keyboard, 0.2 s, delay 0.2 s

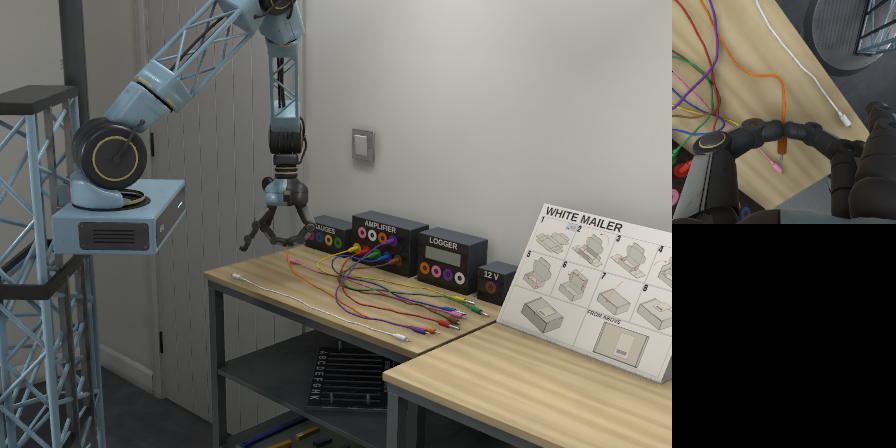R -121 654 2198, 2 99 -13, -100 1 -2, 0, tips 0 -12 158, 30 110 168, 0 9 160, -30 110 168. Base. Camera 757, 0 26 97, 100 -1 0

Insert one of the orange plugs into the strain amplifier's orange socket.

> d40 r6 w4 i1 e13 l2 thumb 0 1 0 index 0 -2 1 middle 0 -2 -1 ring 0 -1 1
